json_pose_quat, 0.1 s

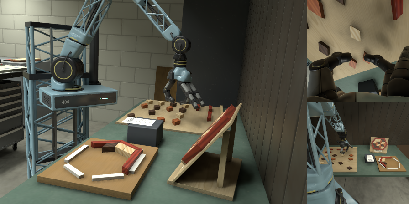R 496 369 91, 1 -1 -100, 98 18 1, 32, tips 0 -29 157, 30 125 157, 0 27 160, -30 124 157. Base. Camera 1388 -509 361, -76 62 -21, 62 78 6
{"arm": {"position": [0.496, 0.369, 0.091], "rotation": [0.005, 0.642, 0.767, 0.000], "gripper": 0.032, "thumb": [0.000, -0.029, 0.157], "index": [0.030, 0.125, 0.157], "middle": [0.000, 0.027, 0.160], "ring": [-0.030, 0.124, 0.157]}, "base": [0.000, 0.000, 0.000]}

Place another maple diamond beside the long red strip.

{"arm": {"position": [0.481, 0.404, 0.072], "rotation": [0.000, 0.601, 0.800, 0.000], "gripper": 0.033, "middle": [0.000, 0.026, 0.160], "ring": [-0.030, 0.125, 0.158]}}
